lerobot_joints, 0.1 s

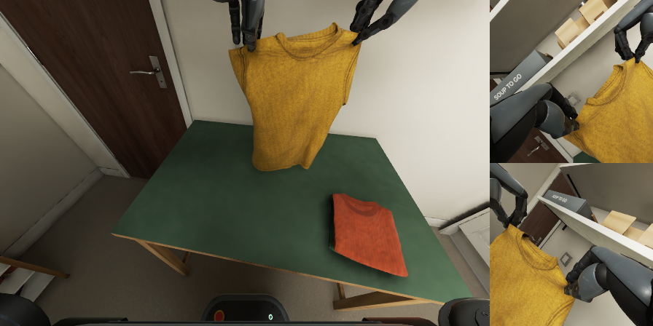R joints 49 94 -6 116 104 -53 13, 555 -227 470, 44 30 -85, 69 49 53, 0, tips 15 37 124, 23 47 124, 6 49 125, -13 47 121. L joints 130 67 -77 108 -105 73 -111, 507 -12 468, 53 -8 -85, -83 14 -53, 0, tips 17 -39 124, 24 -52 125, 6 -50 126, -13 -47 121. Torso joints 528. Base. Head 0 46. Camera 131 1 524, 70 0 -72, 0 -100 0
{"right_j1.pos": 48.6, "right_j2.pos": 94.1, "right_j3.pos": -5.9, "right_j4.pos": 116.2, "right_j5.pos": 104.1, "right_j6.pos": -53.1, "right_j7.pos": 13.2, "right_grip.pos": 0, "right_thumb_x.pos": 14.6, "right_thumb_y.pos": 37.1, "right_thumb_z.pos": 124.1, "right_index_x.pos": 23.5, "right_index_y.pos": 47.3, "right_index_z.pos": 123.9, "right_middle_x.pos": 5.6, "right_middle_y.pos": 49.4, "right_middle_z.pos": 125.1, "right_ring_x.pos": -12.6, "right_ring_y.pos": 47.3, "right_ring_z.pos": 121.1, "left_j1.pos": 129.7, "left_j2.pos": 66.8, "left_j3.pos": -76.7, "left_j4.pos": 108.5, "left_j5.pos": -105.5, "left_j6.pos": 73.4, "left_j7.pos": -111.2, "left_grip.pos": 0, "left_thumb_x.pos": 16.8, "left_thumb_y.pos": -38.5, "left_thumb_z.pos": 123.9, "left_index_x.pos": 23.9, "left_index_y.pos": -51.7, "left_index_z.pos": 125.0, "left_middle_x.pos": 5.6, "left_middle_y.pos": -49.9, "left_middle_z.pos": 125.7, "left_ring_x.pos": -12.6, "left_ring_y.pos": -47.4, "left_ring_z.pos": 121.3, "t1.pos": 528.3, "forward.pos": 0.0, "left.pos": 0.0, "turn_left.pos": 0.0, "pan.pos": 0.0, "tilt.pos": 45.8}

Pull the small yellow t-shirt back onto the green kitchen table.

{"right_j1.pos": 48.2, "right_j2.pos": 94.3, "right_j3.pos": -5.5, "right_j4.pos": 116.2, "right_j5.pos": 104.3, "right_j6.pos": -53.0, "right_j7.pos": 13.0, "right_grip.pos": 0, "right_thumb_x.pos": 20.2, "right_thumb_y.pos": 68.7, "right_thumb_z.pos": 109.6, "right_index_x.pos": 22.7, "right_index_y.pos": 31.2, "right_index_z.pos": 116.4, "right_middle_x.pos": 5.6, "right_middle_y.pos": 39.2, "right_middle_z.pos": 119.4, "right_ring_x.pos": -12.1, "right_ring_y.pos": 47.3, "right_ring_z.pos": 121.1, "left_j1.pos": 129.8, "left_j2.pos": 66.7, "left_j3.pos": -76.7, "left_j4.pos": 108.5, "left_j5.pos": -105.5, "left_j6.pos": 73.5, "left_j7.pos": -111.2, "left_grip.pos": 0, "left_thumb_x.pos": 20.8, "left_thumb_y.pos": -68.8, "left_thumb_z.pos": 109.7, "left_index_x.pos": 22.0, "left_index_y.pos": -33.7, "left_index_z.pos": 116.4, "left_middle_x.pos": 5.6, "left_middle_y.pos": -38.7, "left_middle_z.pos": 119.6, "left_ring_x.pos": -12.1, "left_ring_y.pos": -47.4, "left_ring_z.pos": 121.3, "t1.pos": 528.3, "forward.pos": 0.0, "left.pos": 0.0, "turn_left.pos": 4.9, "pan.pos": -0.1, "tilt.pos": 45.8}
